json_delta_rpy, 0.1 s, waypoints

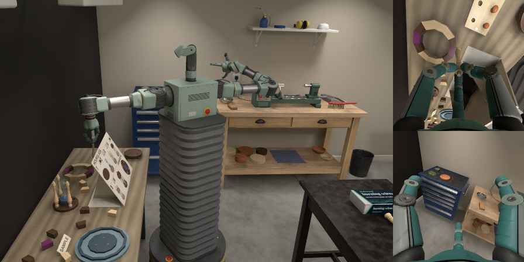R 385 -513 587, 96 -19 -19, -24 -92 -29, 142, tips 0 -82 147, 71 41 147, -71 41 147. L 340 509 209, 0 0 -100, 37 -93 0, 9, tips 0 13 145, 10 -6 145, -11 -7 145. Base. Camera -1510 1016 1014, 76 -53 -37, -56 -83 4

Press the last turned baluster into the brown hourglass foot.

{"right": {"position": {"x": -0.7, "y": -0.4, "z": 0.1}}, "left": {"position": {"x": -55.1, "y": 37.4, "z": 8.1}, "rotation": {"roll": 0.0, "pitch": 0.0, "yaw": -0.2}, "grip": 0.09, "thumb": {"thumb_x": 0.0, "thumb_y": -22.2, "thumb_z": -13.2}, "index": {"index_x": -25.0, "index_y": 15.0, "index_z": -19.0}, "middle": {"middle_x": 25.0, "middle_y": 16.0, "middle_z": -19.0}}, "base": {"forward": 0.1, "left": -0.2, "turn_left": 0.0}}
